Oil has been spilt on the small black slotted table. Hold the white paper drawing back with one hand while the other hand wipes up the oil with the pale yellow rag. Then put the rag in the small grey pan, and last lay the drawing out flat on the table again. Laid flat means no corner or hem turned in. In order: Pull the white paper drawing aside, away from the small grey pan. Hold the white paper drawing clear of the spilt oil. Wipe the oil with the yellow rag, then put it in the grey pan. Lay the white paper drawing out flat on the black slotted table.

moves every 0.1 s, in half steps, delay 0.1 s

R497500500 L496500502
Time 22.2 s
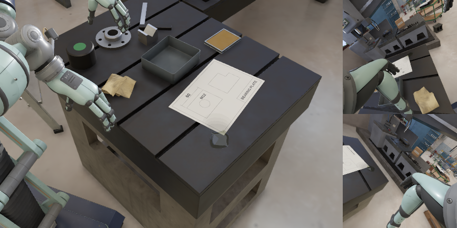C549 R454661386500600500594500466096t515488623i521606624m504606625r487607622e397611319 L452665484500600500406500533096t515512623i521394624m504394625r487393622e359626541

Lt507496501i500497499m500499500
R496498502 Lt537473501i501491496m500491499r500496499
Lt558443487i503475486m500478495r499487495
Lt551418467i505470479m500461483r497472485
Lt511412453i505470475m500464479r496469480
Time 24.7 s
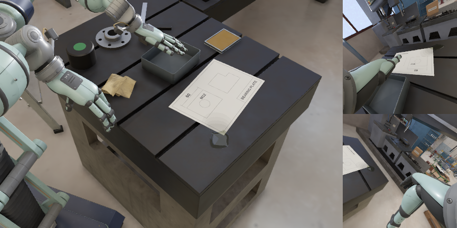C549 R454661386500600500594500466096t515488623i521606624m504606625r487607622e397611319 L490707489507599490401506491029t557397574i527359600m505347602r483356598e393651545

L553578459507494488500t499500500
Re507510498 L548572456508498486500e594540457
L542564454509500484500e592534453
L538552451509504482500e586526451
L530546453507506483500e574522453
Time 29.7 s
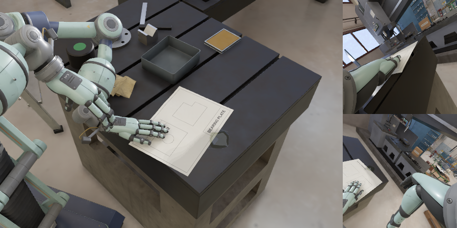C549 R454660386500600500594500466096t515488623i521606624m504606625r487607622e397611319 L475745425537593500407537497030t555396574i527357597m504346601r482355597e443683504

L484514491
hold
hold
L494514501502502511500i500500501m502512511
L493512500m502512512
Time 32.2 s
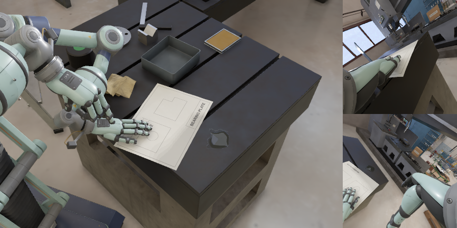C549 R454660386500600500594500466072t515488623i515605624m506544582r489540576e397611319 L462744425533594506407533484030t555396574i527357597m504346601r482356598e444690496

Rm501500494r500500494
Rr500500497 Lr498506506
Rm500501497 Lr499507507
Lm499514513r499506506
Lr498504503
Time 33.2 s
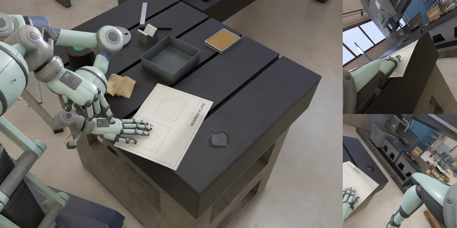C549 R454660386500600500594500466072t515488623i515605624m506544574r490540566e397611319 L462744425533594506407533483030t555396574i527357597m504346601r482356598e444691496

Rt500507501i500488501 L497506515r499503503
R499514504502492494500t500510501i500487501 L498494516
R497536508505482486500t500510501i500489500 L499476512r499502502
R494552508507474480500t500510500i500489500 L500462507r501499499e507470510
R494554508508472479500t500511500i500489500 L501456506m499507506r501497497
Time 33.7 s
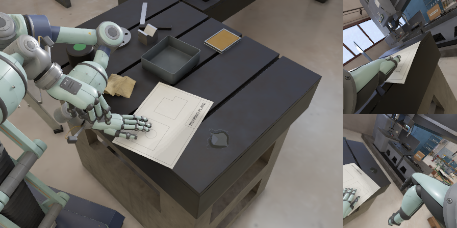C549 R454666387507600502596494474052t515499625i515588626m506544574r490540566e397613316 L462740428530595506406531483025t555396574i527357597m504356611r481358601e443688499

R494554508509472477500t500511500i500489500 L504454515498492506500m500497498r501497497
R494556508509472477500t500511500i500489500 L507458530497480508500m501489490
R493556510508470479500t500511500i500493500 L512462544494472511500m501488488
R494556508508472479500t500510500i500495500 L515464551494468511500m501492492
R494556508508472479500t500509500i500496500 L515466553494466511500m500496496e497464525
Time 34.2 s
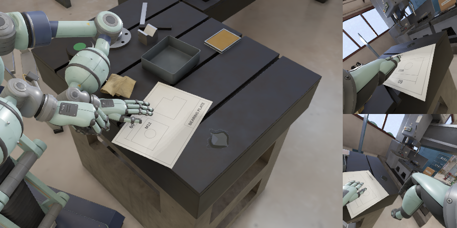C549 R454681389525596514597475499028t515516625i515573626m506544574r490540566e397626305 L465730435522597507408523468028t555396574i527357597m504349605r482355598e443682504

R494554508508472479500t500502499i500494499r500500499 L512468554494466511500e499452524
R494554508508472479500t501513497i502482496m500500498r500500498 L510470554494466511500e498450523
R497554508509472477500t500501500i499500500m500499500r500501500 L507472555496468512500e495456521
R494548511509474482500t500501500i500501500m500500501e480608463 L502478548497472510500e494468518
R493534510505480486500i498509502m500500501r500500501e475630469 L498486536497478508500e496480509
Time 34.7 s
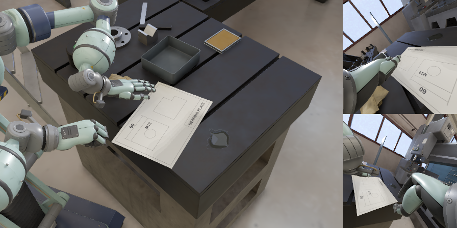C549 R454696392537588529587456521012t516526623i516563624m506543574r490540565e395646295 L467722449510599506421512440030t555396574i527357597m504347602r482355598e440670513

R495524506504486488500t500500501e468646479 L497490528498484503500e496488505
R498520506504488491500e459656492 L497490525498486503500e498490503
R499524502504488491500i500501500e446658505 L495490526498486503500e496490505
R499536502505484486500e433650513 L491488536496480505500e492486511
R499548502507480480500e428624514 L487488548495472504500e486482519
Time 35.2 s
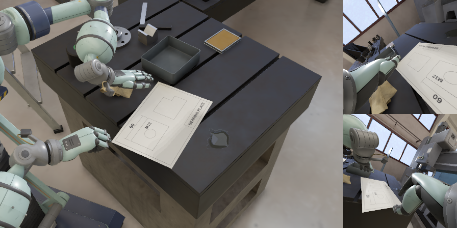C549 R454703393541583538579447531017t515525625i515569625m506544574r490540566e386684291 L467719457505600504431506428030t555396574i527357597m504347602r482355598e437665518

R496554505508476479500e436586510 L481488556495468504500e478482526
R497556508508472479500e450552503 L475490561494466505500e471484529
R497558510508472479500e469530502 L471490563492464504500
R497558508508472479500e484514501 L469492562492464504500
R497558508508470479500 L469492562494466505500
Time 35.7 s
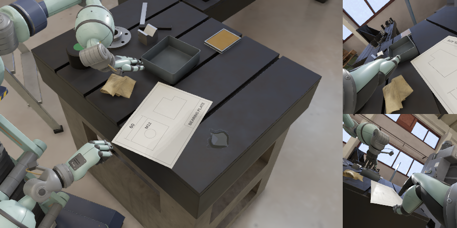C549 R454718395545572553558431544017t515525625i515569625m506544574r490540566e370706293 L461716472501600498457499410030t555396574i527357597m504347602r482355598e427660528

R498556509509470477500 L470492560494466505500
R498556509509472477500e539474504 L478496543495476504500
R497554508508472479500e552470511 L490498520499490502500
R499536504506480485500e547472510
R498514503
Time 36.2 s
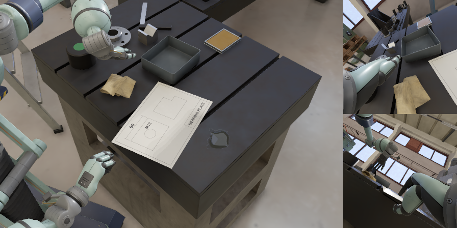C549 R454732397542558570531419550017t515525625i515569625m506544574r490540566e373704294 L456715483499600494477494403030t555396574i527357597m504347602r482355598e415658536

R495500504
hold
hold
hold
hold
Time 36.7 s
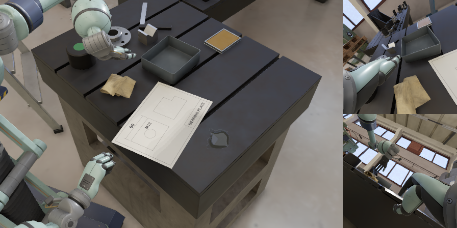C549 R454733397541557571529418550017t515525625i515569625m506544574r490540566e375703294 L456715483498600494476494403030t555396574i527357597m504347602r482355598e416659536

R496498502
hold
hold
R496498502
hold
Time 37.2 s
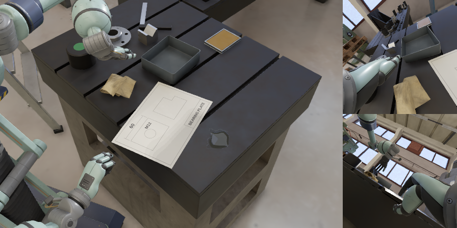C549 R454733397541557571529418550017t515525625i515569625m506544574r490540566e375703294 L456715483498600494476494403030t555396574i527357597m504347602r482355598e416659536

Lt501500501i500500501
Lt514511507i499506508m500504504r500501501
Lt523538524i497515516m500512511r502507507
Lt509568541i495530523m500527518r503519516
Lt472588544i495530520m500538518r504524518
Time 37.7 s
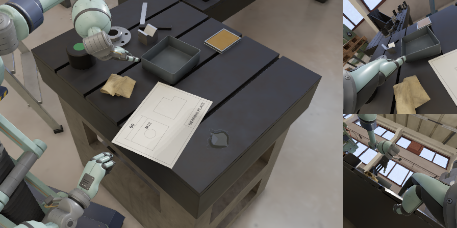C549 R454733397541557571529418550017t515525625i515569625m506544574r490540566e375703294 L456715483498600494476494403041t573417588i525366608m504355610r483359602e416659536

Lt442582528m500529512r503522514
Lt449553509i499511505m500517505r502515508
Lt474526498m500509501r501513505
Lt489510497r501509503
Lt494504499
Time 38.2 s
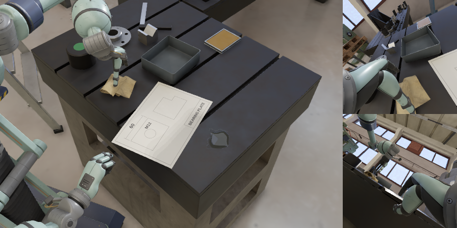C549 R454733397541557571529418550017t515525625i515569625m506544574r490540566e375703294 L456715483498600494476494403096t521510624i521394624m504392625r487389621e416659536

hold
Lr500501500
R498498506 Lt499496501i500506501m500503500r500503500
R501498523 L496504502t500492501i500510501m500506500r500506500
R503498537 L496508502503500500500t500489501i500512501m500509500r500509500
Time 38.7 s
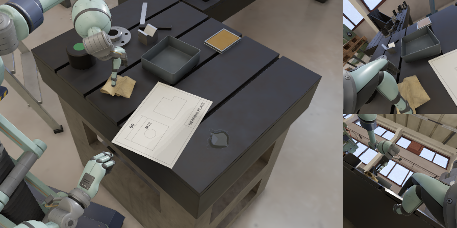C549 R454733398541557571529418550017t515525625i515569625m506544574r490540566e375703294 L456715483498600494476494403096t515510624i521398625m504395625r487395622e416659536

R504498542 L496510502t500489500i500511500m500511500r500510500
R505498541 L497510500503500500500t500489500i500510500m500511500r500511500
R506498539 L497510500504500498500t500489500i500505500m500511500r500511500
R505498534 L494510501t500494500i500505500m500511500r500511500
R505498526 L494510501503500500500t500495500i500505500m500505500r500505500
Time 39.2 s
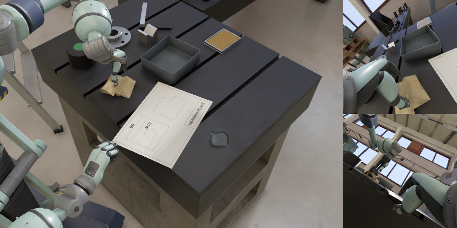C549 R456733409541557571529418549017t515525625i515569625m506544574r490540566e379707301 L456719483499600497476497403066t515493624i521413625m504411625r488411622e417659535

R505498521 L497510500503500500500t500499500i500501500m499500500r500504500
R504498518 L497510500504500498500t500491500i500504500m500501500
R505498516 L496510499t500499500i500501500m500502500
R507498518 L494510501503500500500t500495500i500504500
R507498518 L496510502t500503500i500499500
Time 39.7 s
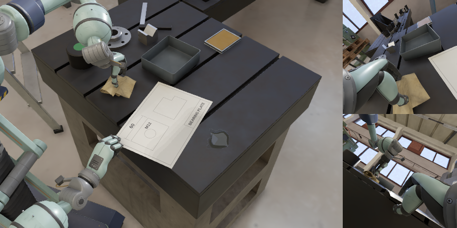C549 R458733414541557571529418549017t515525625i515569625m506544574r490540566e382709305 L455722483500600500476500403055t515487624i521418625m504416625r488416622e419661534

R505498516 L496510502503500500500i500499500
R505498516 L497510500504502498500i500499500
R507498518 L496510499
R507498518 L496508499501500498500
R504498518 L496504502e520498487
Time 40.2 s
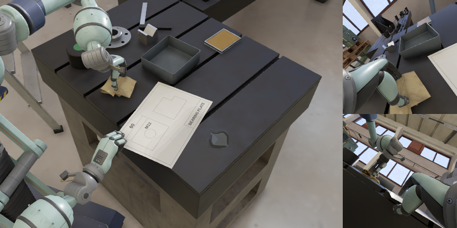C549 R461733418541557571529418549017t515525625i515569625m506544574r490540566e384710309 L455725483501600503476503403057t515489624i521417625m504417625r488416622e420662533

R504500515
hold
R498498503
hold
hold
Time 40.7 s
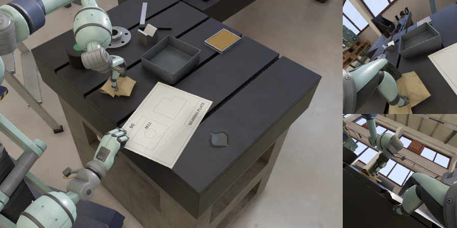C549 R462733421541557571529418550017t515525625i515569625m506544574r490540566e386710312 L455725483501600503476503403057t515489624i521417625m504417625r488416622e420661533

hold
hold
L496498502
hold
hold
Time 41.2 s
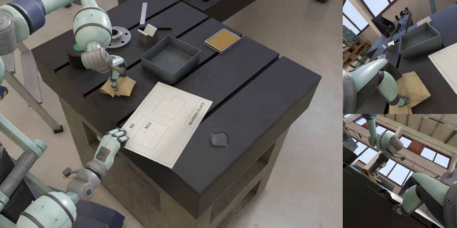C549 R462733421541557571529418550017t515525625i515569625m506544574r490540566e386710312 L454725483501600503476503403057t515489624i521417625m504417625r488416622e420661533

hold
R497494500504500498500t500502500i500499500
R497492500508500496500t500506500i500496500
R497490500509500494500t500506500i500495500
R496490502509500494500t500506500i500495500
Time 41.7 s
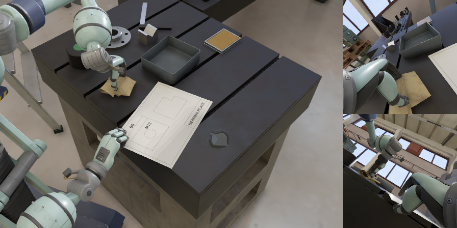C549 R462732420542554573527416546012t515528625i515567626m506543574r490540566e385711312 L454725483501600503476503403057t515489624i521417625m504417625r488416622e420661533

R494490501509500494500t499506500i500495500
R496490499509500494500t499505500i500495500
R497490500509500494500t500505500i501494500
R496490502508500496500t500506500i501494500
R496492502505500496500t500506500i501494500
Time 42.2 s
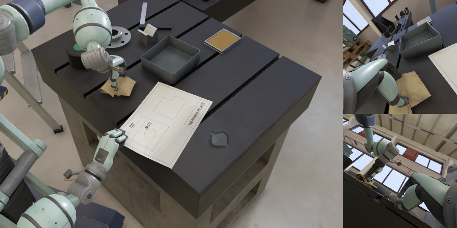C549 R462729420545545577523411539000t515536625i516559626m506543574r490540566e384714313 L454725483501600503476503403057t515489624i521417625m504417625r488416622e420661533

R497496500t500506500i500494500
R497500500500500500500t500507500i500494500
Ri501494499
Rt500507499
Rt501510497i502489497m500500499r500500499
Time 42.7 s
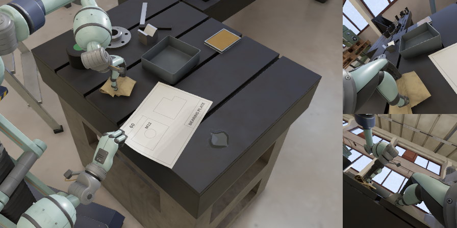C549 R462728420545544578522410538000t515540626i516555626m506543574r490540566e383715314 L454725483501600503476503403057t515489624i521417625m504417625r488416622e420661533

Rt501511496i502488496m500500497r500500497
hold
R494488501m500500497r500500497
R491472498m500500497r500500497
R490464497m500500497
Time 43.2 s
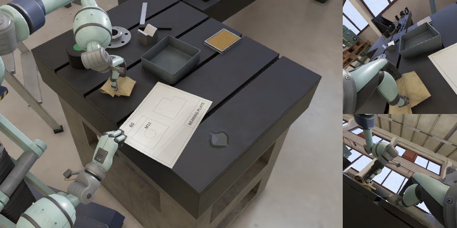C549 R462727420545544578522410538000t515540626i517553626m506544571r490540563e383714314 L454725483501600503476503403057t515489624i521417625m504417625r488416622e420661533

R488464496m500500497r500501498
R491472498m500500497r500501498
hold
Rr500501499
hold
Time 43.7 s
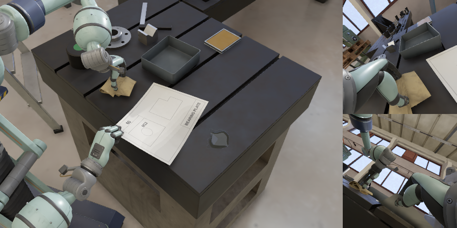C549 R461721420545544578522410538000t515540626i517553626m506544566r490541559e383713311 L454725483501600503476503403057t515489624i521417625m504417625r488416622e420661533

hold
hold
hold
L497502500
L497508500
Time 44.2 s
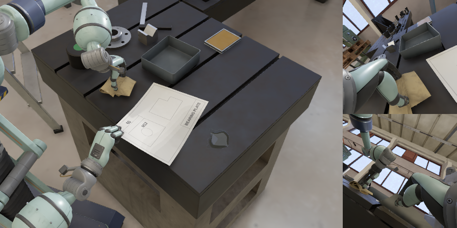C549 R461721420545544578522410538000t515540626i517553626m506544566r490542559e383713311 L454725483501600503476503403057t515489624i521417625m504417625r488416622e420661533

L497510500
L496510502
L496510502
L497512500
L497512500t499500500
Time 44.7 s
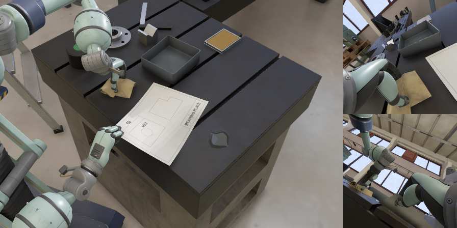C549 R461721420545544578522410538000t515540626i517553626m506544566r490542559e383713311 L454728483501600503476503403057t515489624i521417625m504417625r488416622e420662533

R497498500 L497498500
hold
hold
hold
hold
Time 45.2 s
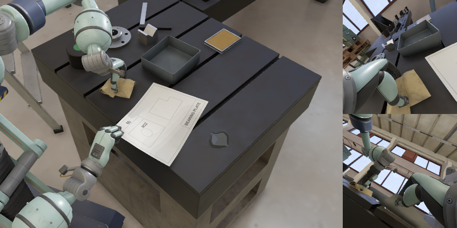C549 R461721419545544578522410538000t515540626i517553626m506544566r490542559e383713311 L454728483501600503476503403057t515489624i521417625m504417625r488416622e420662533

hold
hold
L498502503t500499500i500501500r500501500
Lt500496500i500504500m500504500r500504500
L499502502t500495500i500505500m500505500r500505500
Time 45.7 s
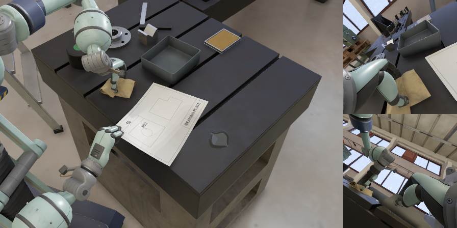C549 R461721419545544578522410538000t515540626i517553626m506544566r490542559e383713311 L454728483501600503476503403057t515489624i521418625m504417625r488417622e420662533

L499502502i500505500m500505500r500505500
Lt500495500i500505500m500505500r500505500
Li500505500m500505500r500505500
Lt501496500i500505500m500505500r500505500
Lt501496500i500505500m500505500r500505500
